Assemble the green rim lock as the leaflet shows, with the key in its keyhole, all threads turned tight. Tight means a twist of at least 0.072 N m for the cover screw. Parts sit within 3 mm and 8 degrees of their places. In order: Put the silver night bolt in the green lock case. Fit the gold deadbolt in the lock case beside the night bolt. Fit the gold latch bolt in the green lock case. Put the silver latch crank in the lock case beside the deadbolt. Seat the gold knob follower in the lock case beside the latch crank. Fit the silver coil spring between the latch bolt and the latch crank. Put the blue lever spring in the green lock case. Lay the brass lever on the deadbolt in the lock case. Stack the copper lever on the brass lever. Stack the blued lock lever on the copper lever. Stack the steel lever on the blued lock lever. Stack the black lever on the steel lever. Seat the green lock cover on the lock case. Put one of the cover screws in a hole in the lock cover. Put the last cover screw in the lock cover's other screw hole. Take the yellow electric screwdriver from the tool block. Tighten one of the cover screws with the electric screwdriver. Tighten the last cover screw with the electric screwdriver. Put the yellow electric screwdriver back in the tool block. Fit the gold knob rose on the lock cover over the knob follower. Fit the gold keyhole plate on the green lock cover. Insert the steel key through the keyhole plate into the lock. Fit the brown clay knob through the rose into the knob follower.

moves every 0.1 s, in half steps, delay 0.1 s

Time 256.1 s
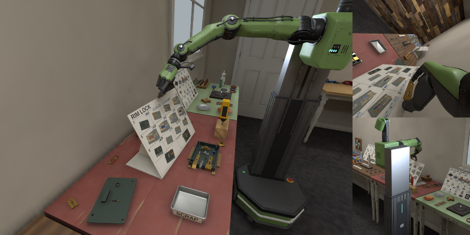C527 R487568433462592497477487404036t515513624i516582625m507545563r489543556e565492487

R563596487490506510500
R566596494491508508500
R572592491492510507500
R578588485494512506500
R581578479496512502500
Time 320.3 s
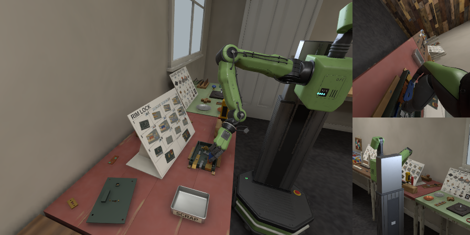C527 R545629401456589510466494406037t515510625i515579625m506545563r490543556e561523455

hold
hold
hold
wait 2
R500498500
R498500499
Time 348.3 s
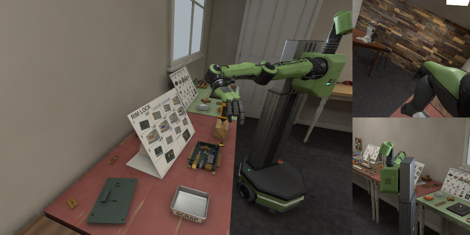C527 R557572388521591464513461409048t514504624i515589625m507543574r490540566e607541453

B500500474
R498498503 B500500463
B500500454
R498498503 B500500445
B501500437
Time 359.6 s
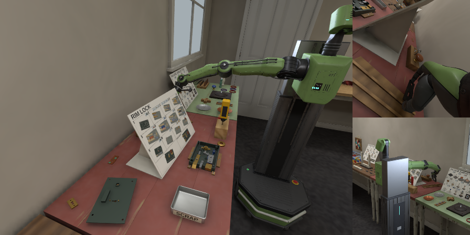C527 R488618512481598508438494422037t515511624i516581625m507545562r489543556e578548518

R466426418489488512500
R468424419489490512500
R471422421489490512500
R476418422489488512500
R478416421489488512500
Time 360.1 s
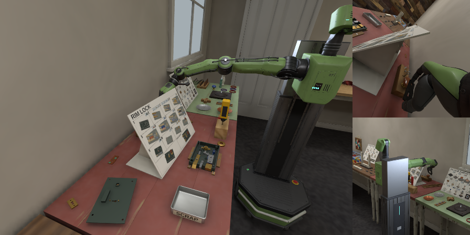C527 R480598491471596496448481417037t515511624i516581625m507545562r489543556e575541511

R480418422490490513500
R485418422490490513500
R488418420490488513500
R494418418490488513500
R498420416490488513500
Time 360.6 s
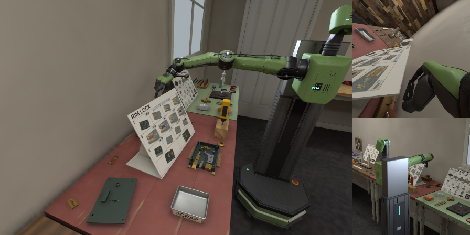C527 R476577470461591485459468415037t515511624i516581625m507545562r489543556e573532505

R502424411490490513500
R509434408491490511500
R517444402494488510500
R525466397495488509500
R536492394498490508500e503476490
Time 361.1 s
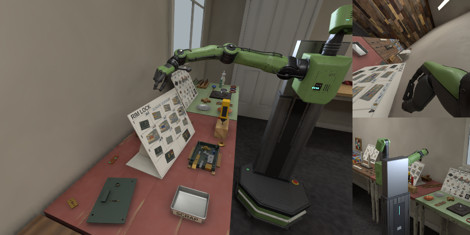C527 R479561445455586475471460413037t515511624i516581625m507545562r489543556e574523500

R543520400500492504500
R552540410501494503500
R561568426504496498500
R563578439505496496500
R565582452506498494500
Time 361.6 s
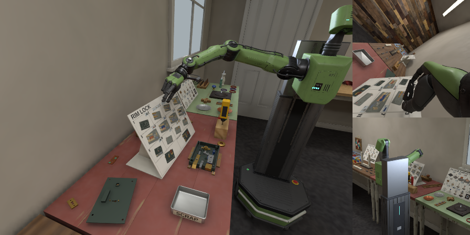C527 R492573424456586475475462411037t515511624i516581625m507545562r489543556e574520498

R568586463506498494500
R571588472506498494500
R574588480507500492500
R575586485507500492500
R577586494508500491500
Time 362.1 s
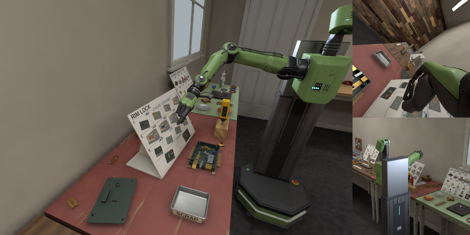C527 R511596417461590480473468409037t515511624i516581625m507545562r489543556e574524499

R581584500508502491500
R580578505508502491500
R573566509507502492500
R563552511507500492500
R543534509
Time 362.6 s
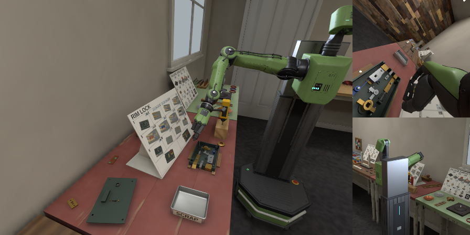C527 R530614419467593486470476408037t515511624i516581625m507545562r489543556e573529501

R520516505502500497500
hold
hold
hold
B504500501
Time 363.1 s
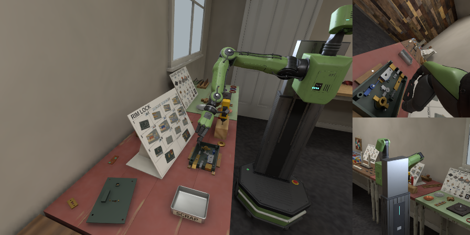C527 R532617420469594487470477407037t515511624i516581625m507545562r489543556e573529501

B516500504
B530500508
R498504492502500501500 B538500510
B533500509
B518500505
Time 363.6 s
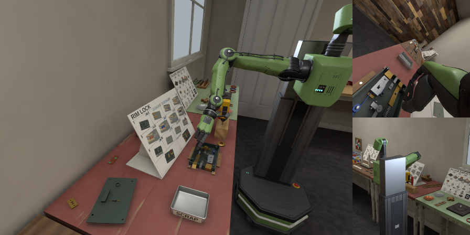C527 R529617401469594487472478406037t515511624i516581625m507545562r489543556e568529485

hold
hold
hold
hold
hold
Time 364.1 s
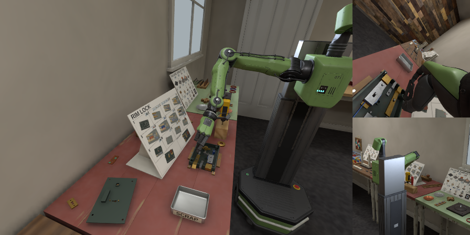C527 R529617401468594487472478407037t515511624i516581625m507545562r489543556e568529484

hold
hold
Rt499509499
hold
hold
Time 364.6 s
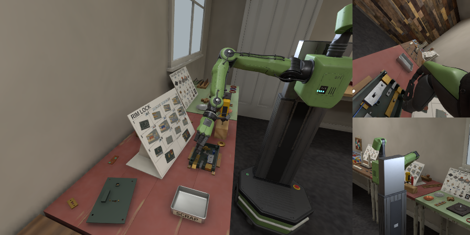C527 R529617402468594487472478407037t514511624i516581625m507545562r489543556e568529484

R515502497502502501500
R533506494505502503500
R556512491509504505500t501509500
R570518494509506505500
R565532503510506499500
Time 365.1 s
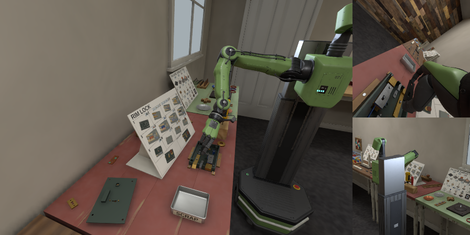C527 R539619401466594492470481406037t514511624i516581625m507545562r489543556e568525479

R549542507512506491500
R525544505513504489500
R510536499513502489500
R501524498508502493500
R498514499506500497500
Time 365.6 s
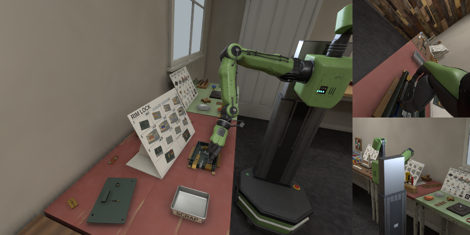C527 R545628402472596503466493406037t514511624i516581625m507545562r489543556e568522465

R500506500
hold
hold
Rt502509499
hold
hold
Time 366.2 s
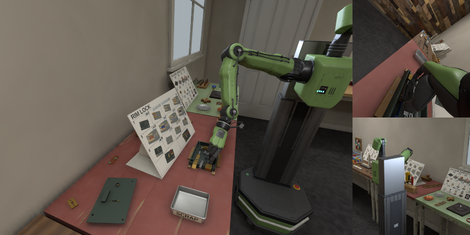C527 R545629402472596504466494406037t515511624i516581625m507545562r489543556e569522463

hold
R500500500500502500500
R498500499500504500500
R497500498500504500500
R497500498
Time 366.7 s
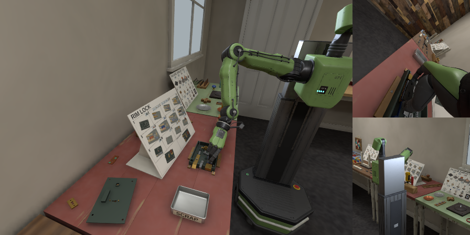C527 R545629402473596504465494407037t516511624i516581625m507545562r489543556e569522462

R499502497
R499502497
R499502497503500499500
R498502499
R500502500
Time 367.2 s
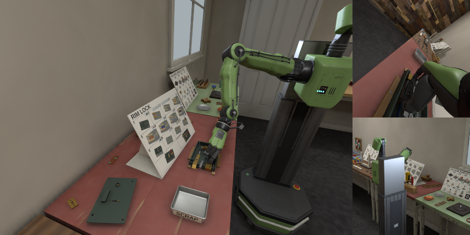C527 R544630401473596505464495407037t516511624i516581625m507545562r489543556e569522460

hold
hold
hold
hold
hold
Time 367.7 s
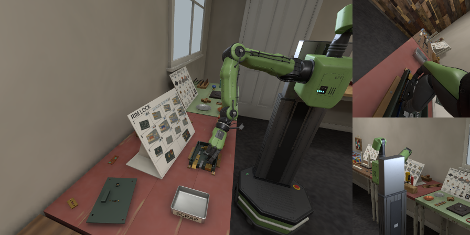C527 R544630401473596505464495407037t516511624i516581625m507545562r489543556e569522460

R502500501t499509500
hold
hold
hold
Rt501505500i500496500
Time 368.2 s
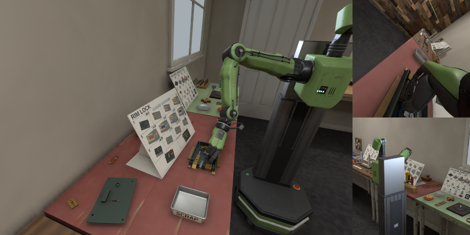C527 R545630402473596505464495407037t514511624i516581625m507545562r489543556e569522460

Rt501500500i500499500
Rt500498500i500501500
Rt500497500i500502500
Rt500496500i500504500
hold
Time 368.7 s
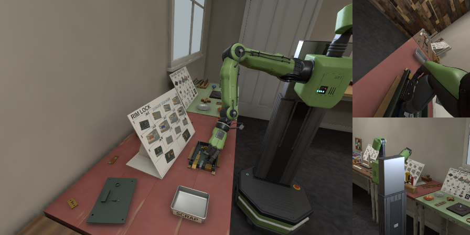C527 R545630402473596505464495407041t515508624i515584625m507545562r489543556e569522460

Ri500503500m500499502r500499502
Rm500499507r500499505
R500498500m500498507r501498506
R500494500497500501500t500501500m500499505
R499484502495500501500t500501500m500500503r500499503
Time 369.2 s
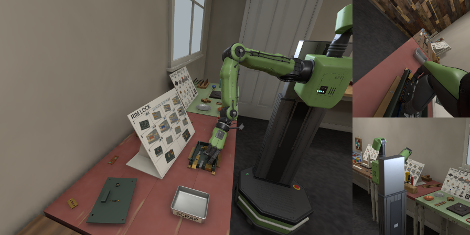C527 R545630402473596505464494407044t515506624i515586625m507543569r490541562e569522461

R501476503491500504500m500500503r500500503
R501470503490500506500m500500503r500500503
R502468501489500507500m500500503
R502474501492500507500
Rr500500501
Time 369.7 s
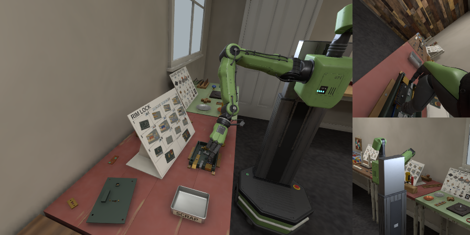C527 R545623402468595496465485408043t515507624i515586625m507543574r490540565e568524473

hold
R501500498500500500500
hold
hold
hold
Ri500501500m500500501
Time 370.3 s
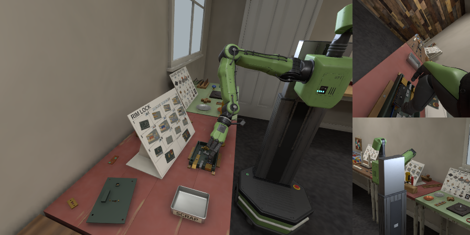C527 R545623402468595496465484408043t515507624i515587625m507543574r490540566e568524473

Rt500496501i502506501m499501512
Rt500489500i505509501m498510532
Rt500484499i506515499m499538546
Rt500486498i506510499m501559536
Ri504509498m502544517
Rm501525502
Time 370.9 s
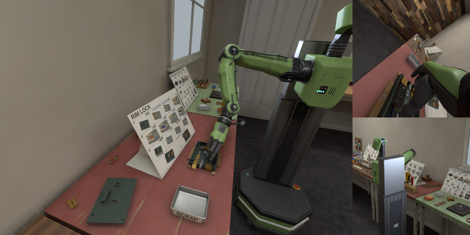C527 R545623402468595496465484408091t515490624i522603625m505589625r490540566e568524473

Rm500511499
Rm500507500
R500498500t500507501i500491501m500489500
R498496499499500502500t500511501i500488501m500488500
R497492498t500515501i500487501m500489500
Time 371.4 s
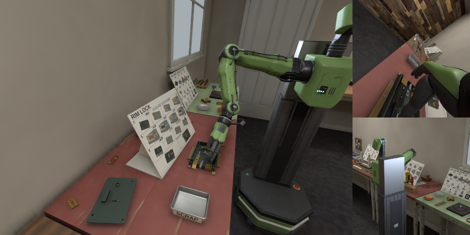C527 R545622402468595496465484408091t515492624i524600626m506598626r490540566e568524474

R493488496498502503500t500512500i500489500m500488500
R489480491496502507500t500512500i500489500m500488500
R484466488494502510500t500506500i500490500m500489500
R473448482489502515500t500505500i500496500m500495500
R462424478485506522500t500504500i500496500
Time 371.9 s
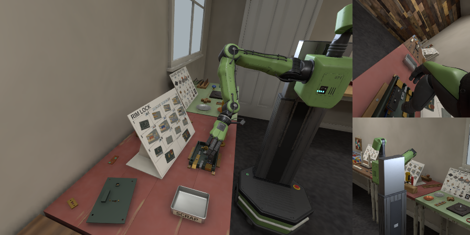C527 R541617399462592493465478409057t515509624i524582626m506581625r490540566e568524477

R453408478482508527500t500504500
R452400479483510530500t500501500i500499500m500498500
R452396487483512530500t500506499i500497499m500496499r500500498
R454394492482514527500t500501500i500499500m501500500r500499500
R454394499482516527500m500501500r500500501
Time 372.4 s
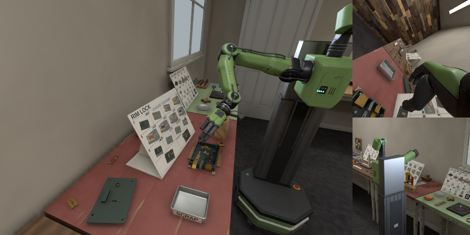C527 R529593394441579484465457417047t515515624i523578625m506577625r490540565e568525486

R456392505483518525500i500501500r500500501
R459392511483520525500m500501500
R461392519484522523500
R462392527484524521500
R462392534483526518500e501560526
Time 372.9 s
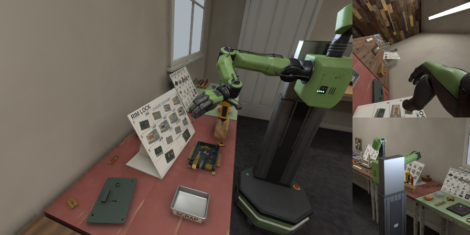C527 R517566396423562485463438431050t515514624i524579625m506579625r490540566e569531493

R464392539482530515500e502564517
R467396546481532512500e500550504
R470400552482534508500e500544493
R474408557483536502500
R479422557482534495500
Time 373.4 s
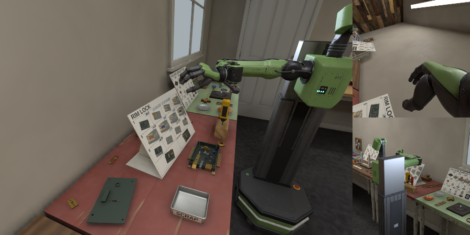C527 R508540408415553498454425453050t515514624i524579625m507579625r490540566e569548492

R482440552482532487500
R487456543484528479500
R494472527485520473500
R500488504487512470500
R505500482489504466500
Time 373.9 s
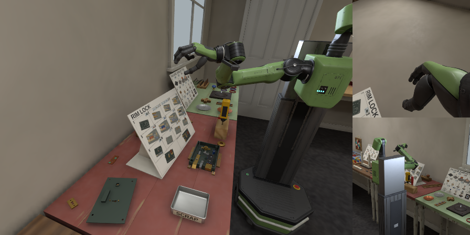C527 R505529417427568508433430476050t515514624i524579625m507579625r490540566e569559475

R511508460493496464500
R516514440493490464500
R519522423495484465500
R523530412498482467500
R525538404499480469500
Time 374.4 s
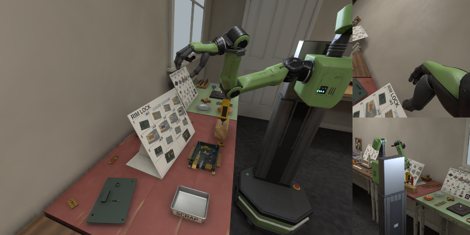C527 R510533403452588499415454473050t515514624i524579625m507579625r490540566e573560448

R526546402500480472500
R526554402502482476500
R527562405504484477500
R527570412503486479500
R527576416505488480500
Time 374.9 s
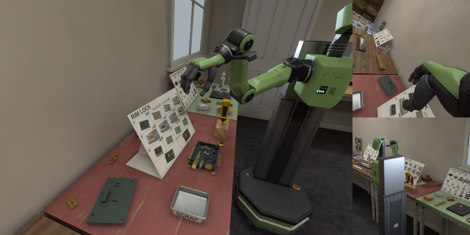C527 R517547379475597496412475459050t515514624i524579625m507579625r490540566e581560431

R528582424505490480500
R529588429504492481500
R531592437504494484500
R532598444504494484500
R531600451507496483500
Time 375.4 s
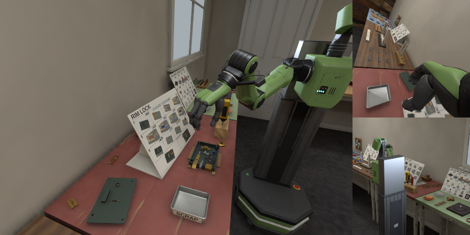C527 R526570361492600499413492451050t515514624i524579625m507579625r490540566e588565423

R532604456507498483500
R533606463506498485500
R535608472505500487500
R535606479505500487500
R534606485507502488500
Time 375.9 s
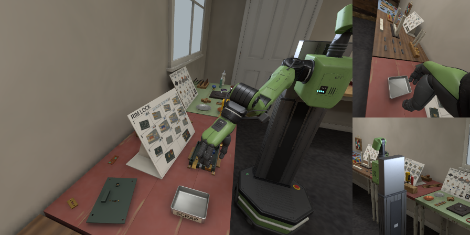C527 R535597352505600505414507450050t515514624i524579625m507579625r490540566e594571419

R532598488507502488500
R529586494506502490500
R523558497
R510528499501500498500
hold
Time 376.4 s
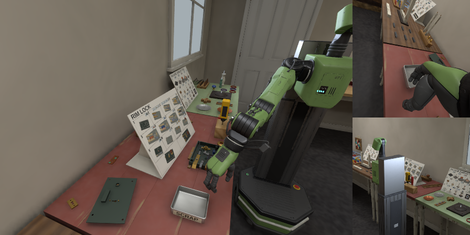C527 R542618351513599510414516451050t515514624i524579625m507579625r490540566e598576418

R500498500
hold
hold
B502500499
B508500495
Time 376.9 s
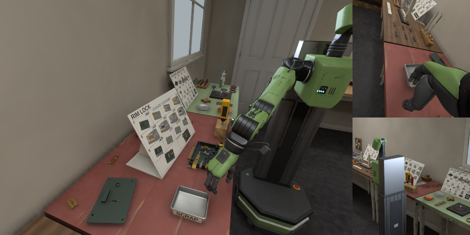C527 R542618350514599510414516451050t515514624i524579625m507579625r490540566e598576418

B517500488
B527500482
B537499476
R498502499 B545499471
R497502501 B553498466
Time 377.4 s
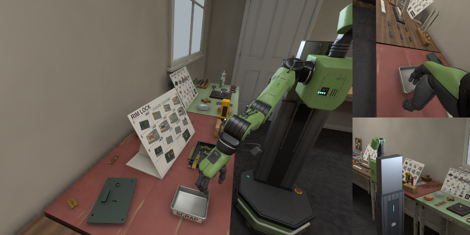C527 R530617349514599509411516457050t515514624i524579625m507579625r490540566e588576412

B559498462
B565498458
B569497455
B572497451
B573497451
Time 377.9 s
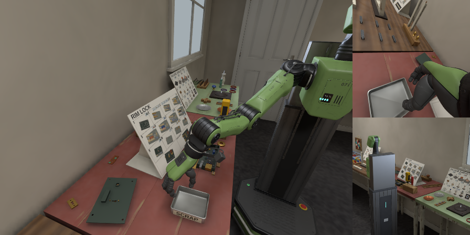C527 R500618346515599507406516470050t515514624i524579625m507579625r490540566e566576399

R499500502 B574497452
B574497451
B572497452
B568497454
B563497457
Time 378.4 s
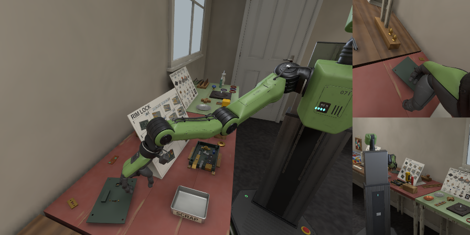C527 R462618348516599504402517488050t515514624i524579625m507579625r490540566e540576389

B557497462
B551498468
B543498474
R503498499 B534499479
B525499484
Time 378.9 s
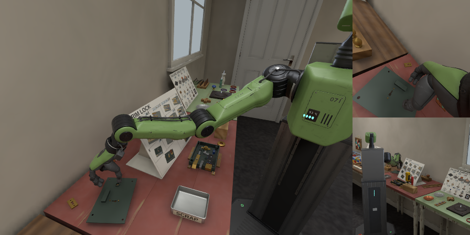C527 R440618353517599502401517499050t515514624i524579625m506579625r490540566e521576385

R503496499 B515499491
R503496499 B507499495
hold
hold
hold
